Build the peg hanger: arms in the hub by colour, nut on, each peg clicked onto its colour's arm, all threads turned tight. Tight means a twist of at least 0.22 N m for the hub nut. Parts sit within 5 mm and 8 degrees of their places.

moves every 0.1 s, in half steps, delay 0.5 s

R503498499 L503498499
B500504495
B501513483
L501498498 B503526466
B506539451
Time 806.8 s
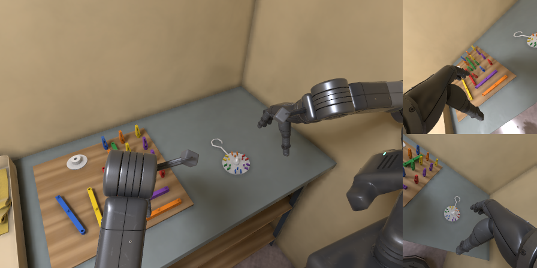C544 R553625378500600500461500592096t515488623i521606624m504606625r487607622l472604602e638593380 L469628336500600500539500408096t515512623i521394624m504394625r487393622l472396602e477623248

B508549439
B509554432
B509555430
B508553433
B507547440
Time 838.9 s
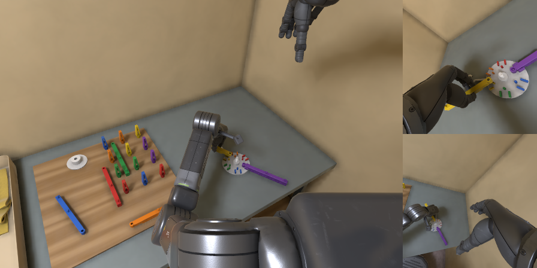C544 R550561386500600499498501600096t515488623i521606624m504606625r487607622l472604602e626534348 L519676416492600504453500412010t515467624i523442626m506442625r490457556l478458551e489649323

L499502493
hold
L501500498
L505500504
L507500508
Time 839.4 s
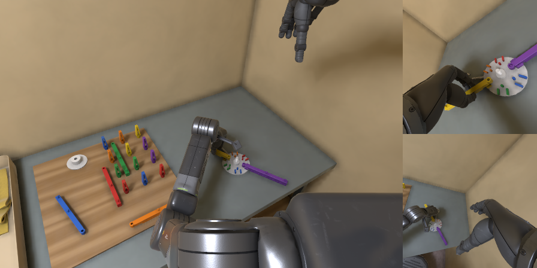C544 R550561386500600499498501600096t515488623i521606624m504606625r487607622l472604602e626534348 L519680416493600506452501412010t515467624i523442626m506442625r490457556l478458551e489651321

L508500506
hold
L499500497
L496500494501500498500
L496504494498500495500
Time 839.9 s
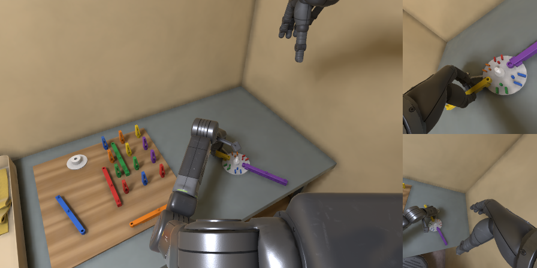C544 R550561386500600499498501600096t515488623i521606624m504606625r487607622l472604602e626534348 L519681415493600506452501412010t514467624i523442626m506442626r490457556l478458551e488651320

L497506496495500491500
L498508499494500488500
L500506500495500491500
hold
hold
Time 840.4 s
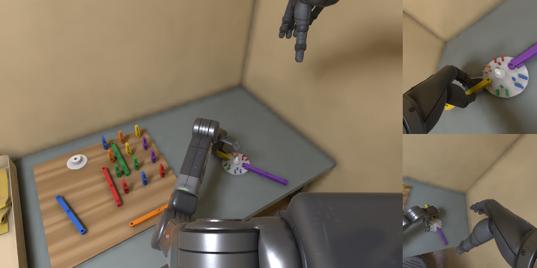C544 R550561387500600499498501600096t515488623i521606624m504606625r487607622l472604602e626534348 L519681416493600506452502412010t514467624i523442626m506442626r490457556l478458551e489651321

hold
L502498496500500500500
L500498496500498500500t501492498i500504499m500504498
Lt500497499i500501499m500502499
L499498497500496500500t500501500i500499500m500499500
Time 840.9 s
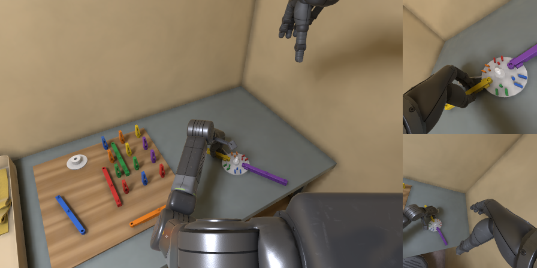C544 R550561387500600499498501600096t515488623i521606624m504606625r487607622l472604602e626534348 L519683416500600502452502412010t514467624i523442626m506442626r490457556l478458551e489651321

Lt500501500m500499500
L502496496
L502488496i500499500m500499500
L500476496500502500500t500504500i500496500m500496500
L495454491500508500500t500507500i500492500m500493500r500501504l501502502
L489440481502516501500t500506500i500494500l501503503
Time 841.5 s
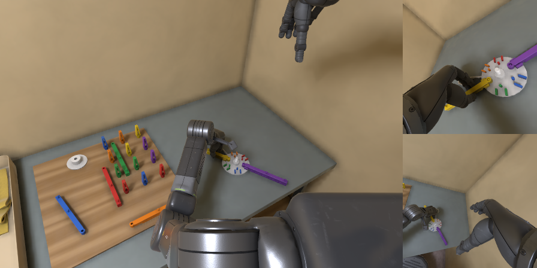C544 R550561386500600499498501600096t515488623i521606624m504606625r487607622l472604602e626534348 L519683416500600502454502411011t515468624i524441626m506441626r490457556l478458551e489651320

L472446462503534504500t500502500r500502507l500501504
R502498496 L455466441502552505500r500501503l500501503
L439486418502570505500r500500502
L429494407505582504500r500500502l501500502
L424500400505588504500l501500502e419480452
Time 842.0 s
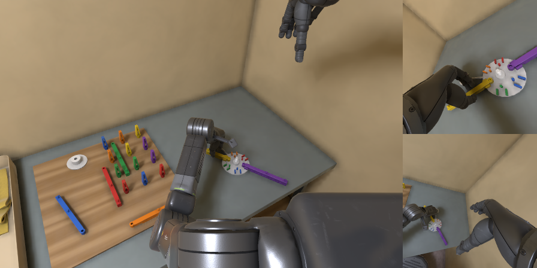C544 R550561387500600499498501600096t515488623i521606624m504606625r487607622l472604602e626534348 L518680415500600502453502412020t515471624i524437626m506437626r490458556l478459551e487650321

L424498400507590503500r500500502
L426500399507590503500r500500502l500500502
L424498400508590502500r500500502
L423500397506592501500l500500502
L422498399506592501500e437454465
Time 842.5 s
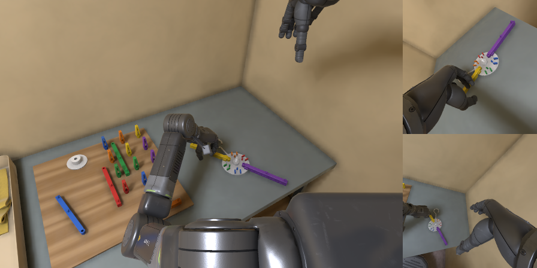C544 R550561386500600499498501600096t515488623i521606624m504606625r487607622l472604602e626534348 L507672401498600505419501441025t515474624i524433626m506433626r490459562l478461556e471647315

L422500399505592498500e421428465
L421498400505590498500e414406466
L425500407504584497500e424404468
L432498415504576495500e443418471
L449500434503560495500e461438479
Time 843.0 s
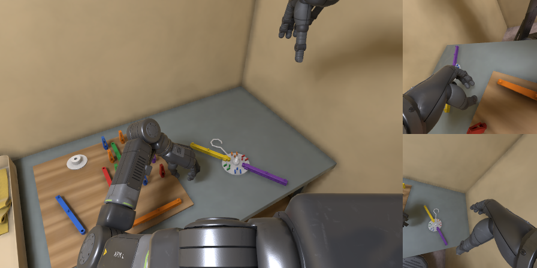C544 R550561386500600499498501600096t515488623i521606624m504606625r487607622l472604602e626535348 L489672377502599513401500511025t515474624i524433626m506433626r490459565l478461559e454640304

L466498455501540498500e475454488
L484498477500522500500e488474497
hold
hold
L501500498
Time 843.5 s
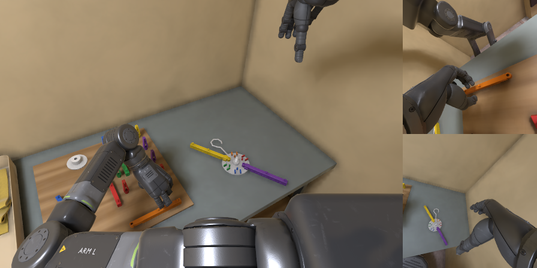C544 R550561386500600499498501600096t515488623i521606624m504606625r487607622l472604602e626535348 L471672355513598513432499573025t515474624i524433626m506433626r490459566l478461560e437621296

hold
hold
hold
L504502497
L505508498
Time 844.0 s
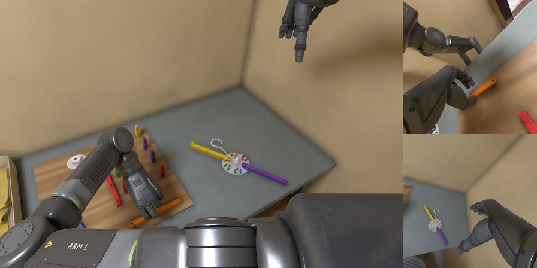C544 R550561386500600499498501600096t515488623i521606624m504606625r487607622l472604602e626534348 L466672349517598511448500585025t515474624i524433626m506433626r490459566l478461560e434615294

L505522498
L503534499t500497500i500504500m500504500
L503538499t500495500i500507500m500506500
L503532499t500495500m500506499
L503518499t500495500i500506499m500506499
Lt500496500
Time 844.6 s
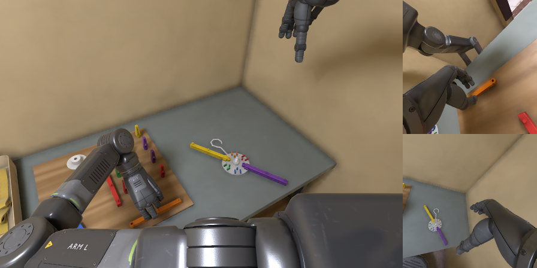C544 R550561386500600499498501600096t515488623i521606624m504606625r487607622l472604602e626534348 L467673349517598511447500585025t515474624i524433626m506433626r490459566l478461560e434615294

Lt500499500m501500500
L501498498t501495498i499503499m500501499r500500499l501500499
Lt501491497i499505498m500503498r500500497l501500497
Lt501489496i499506498m499505498
Lt501490497r500500497l501500497
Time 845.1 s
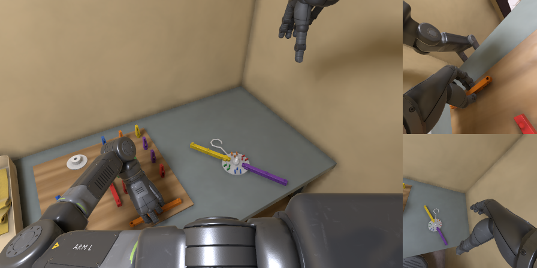C544 R550561386500600499498501600096t515488623i521606624m504606625r487607622l472604602e626534348 L467681349517598511447500585013t515468624i524440626m506440625r490459566l478461560e436619294

L503492499r500500497l501500497
L503482499
L508468506500496500500r500500497l500500498
L517454515501492498500l500500498
L537454538501484498500r500499497
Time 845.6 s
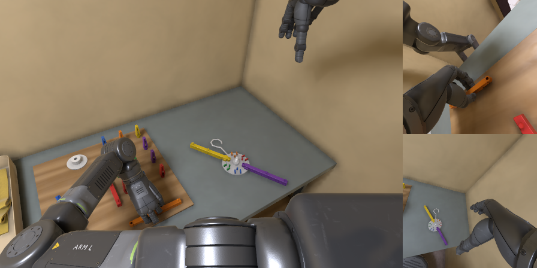C544 R550561386500600499498501600096t515488623i521606624m504606625r487607622l472604602e626534348 L467681349517598511447500585010t515466624i524442625m506441625r490459563l479461557e436619294

L560468564499476497500
L586486590500466496500r500499498l500499499
L603494609501458494500
L610498619503452495500
L614498623503450495500r499499499l500499499
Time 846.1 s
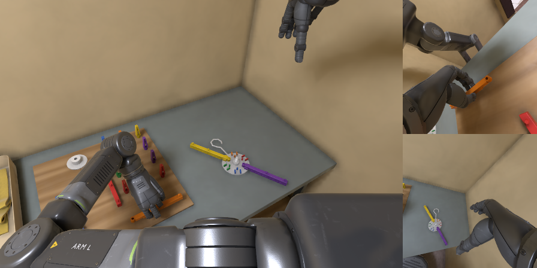C544 R550561386501600499498501600096t515488623i521606624m504606625r487607622l472604602e626534348 L469675351517598512444500583010t515466624i524442625m506441625r490460559l479461553e435618295

L614498623504450495500
L613496620504450495500
L615498621504450495500
L615498621504450495500
L613498620506452496500
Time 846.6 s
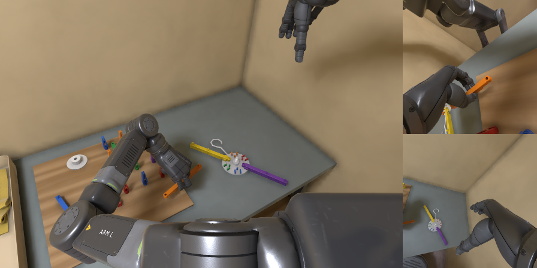C544 R550561387501600499498501600096t515488623i521606624m504606625r487607622l472604602e626534348 L490673375516597516421502562010t515466624i524442625m506441625r490459557l479460552e446627310

L612498619508452497500
L600498605508456497500
L584498589505462498500
L559506561505474498500
L533518533504486500500
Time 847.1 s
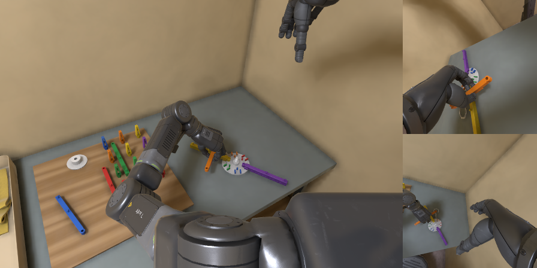C544 R550561386501600499498501600096t515488623i521606624m504606625r487607622l472604602e626534348 L517673405512596524403505525010t515466624i524442625m506441625r490458556l478459551e466633329

L512524512
L503516504502496501500
L500506500
hold
hold
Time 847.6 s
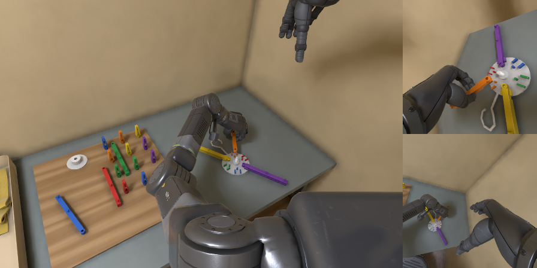C544 R550561387500600499498501600096t515488623i521606624m504606625r487607622l472604602e626534348 L537673427506595529400507496010t515466624i524442625m506441625r490458556l478459551e486631342

L498500495503500499500
L496504494
L494512493503500499500
L495516496503498499500
L497516496
L499512497
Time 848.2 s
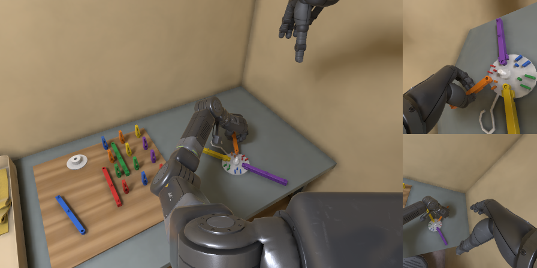C544 R550561386500600499498501600096t515488623i521606624m504606625r487607622l472604602e626534348 L538676428505595530400507494010t515466624i524442625m506441625r490458556l478459551e488632342

L497506496
L495502496
L496498498
L501500498
L507500499
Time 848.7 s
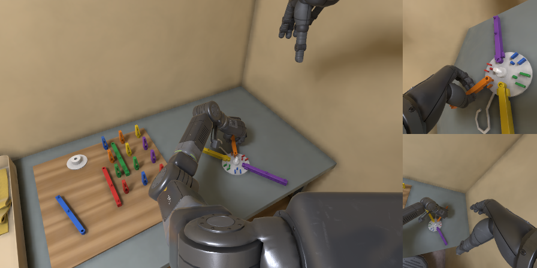C544 R550561386500600499498501600096t515488623i521606624m504606625r487607622l472604602e626534348 L537679427505595532401508493010t515466624i524442625m506441625r490458556l478459551e488634340

L512500499
L512498499
L507498499
L501500498
L496502498498500499500
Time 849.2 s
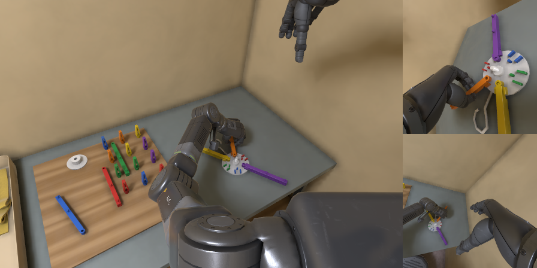C544 R550561386500600499498501600096t515488623i521606624m504606625r487607622l472604602e626534348 L536681427505595532401508493010t515466624i524442625m506441625r490458556l478459551e487634340

L496504498494500499500
L498506499489500499500
L502506501488500501500
L502504501491500500500
L501502498494500499500
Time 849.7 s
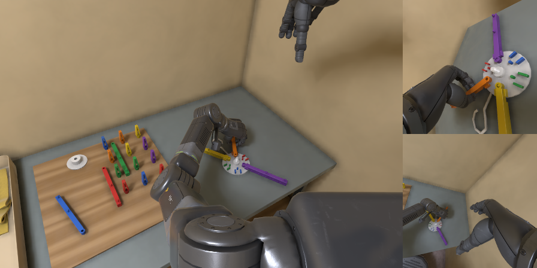C544 R550561386500600499498501600096t515488623i521606624m504606625r487607622l472604602e626534348 L538681427505595532401508493010t515466624i524442625m506441625r490458556l478459551e488634340

hold
hold
Lm500505497r500499499l500499500
L501498498
Lt501495499i499503499m500503499
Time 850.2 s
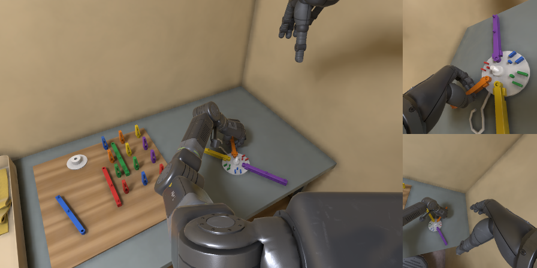C544 R550561387500600499498501600096t515488623i521606624m504606625r487607622l472604602e626534348 L537683428505597525401508493010t515466624i524442625m506441625r490458556l478459551e491631343

Lt499500500i500500501m500500501r500501500l500501500
Lt500501500i500499500m500499500
Lt500502500i500498500m500498500
Lt500502499i500498499m500498499
Lt500503500i500497500m500497500
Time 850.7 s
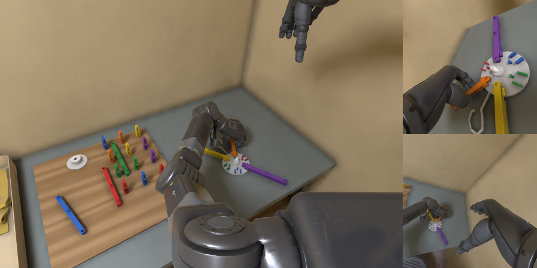C544 R550561386500600499498501600096t515488623i521606624m504606625r487607622l472604602e626534348 L537683427506597524401508493010t514466624i524442625m506441624r490457556l478458551e491631343

Li500495500m500496500r500500501l501500501
Lr500502503l501501504
Lt501502500i500497500m500497500r500501506l501501503
Lr500501504l501501505
L501494498t501506500i500495500m500495500
L501486498t500511500i500489500m500490500r500500502l500501504
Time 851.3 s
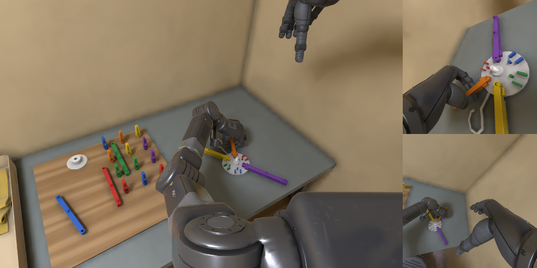C544 R550561387500600499498501600096t515488623i521606624m504606625r487607622l472604602e626534348 L537684427506597524401508493016t514469623i524439625m506438625r490458556l478459551e491631343

L499464497t500515500i500485500m500485500r500500502l500501502
L492436494i500488500r500500502l500500502
L474412485499498502500r500500502e449486496
L446406470497494501500r500500502
L413420454493488501500r500500502
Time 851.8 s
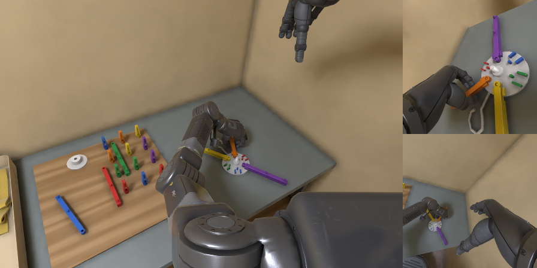C544 R550561386500600499498501600096t515488623i521606624m504606625r487607622l472604602e626534348 L537683427506597524401508493024t515473624i524434625m506433625r490460562l479461556e491631343

L384446441491484500500
L364472431490482502500
L357490428490482502500
L355496427491482500500
L355500427489482499500
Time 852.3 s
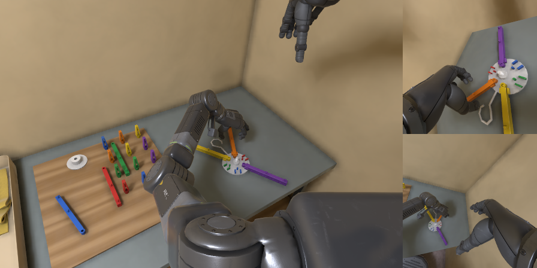C544 R550561387500600499498501600096t515488623i521606624m504606625r487607622l472604602e626535348 L532669425505597523401507491054t515488624i524419625m506418625r490460565l478461559e482629342

L355498427488482501500
L354498426488482501500
L355498427489482499500
L354498426489482499500
L354498426491482500500
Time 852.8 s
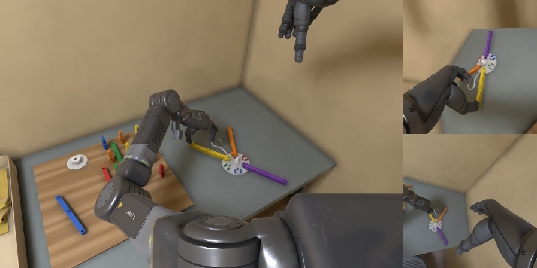C544 R550561386500600499498501600096t515488623i521606624m504606625r487607622l472604602e626535348 L500662409501599517403505476055t515488624i524418625m506418625r490460566l478461559e459630325

L355498427491482500500
L363498430489482499500e464454445
L373498435489484499500e471456459
L399508447493486501500
L429524462496490500500
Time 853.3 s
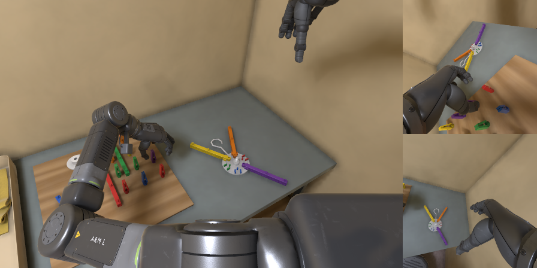C544 R550561386500600499498501600096t515488623i521606624m504606625r487607622l472604602e626535348 L465662392500600509408503462055t515488624i524418625m506418625r490460566l478461559e442624305

L462534477
L485534490
L499526497
L503512499499500502500
hold
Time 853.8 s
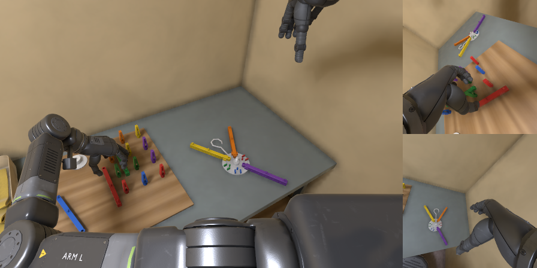C544 R550561386500600499498501600096t515488623i521606624m504606625r487607622l472604602e626535348 L432662376500600502414501449055t515488624i524418625m506418625r490460566l478461559e433614293

hold
hold
hold
L503500499
L503506499
